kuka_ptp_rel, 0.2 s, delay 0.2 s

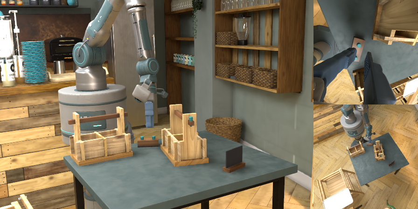R joints -47 35 134 95 -11 43, 355 277 95, 26 -1 -97, 96 -3 26, 26. Torso joints 259. Base. Camera 1869 233 481, -98 5 -19, 6 100 -3

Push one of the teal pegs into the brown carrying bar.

PTP_REL {A1 -0.33, A2 2.06, A3 -0.25, A4 -8.68, A5 -0.05, A6 9.18}
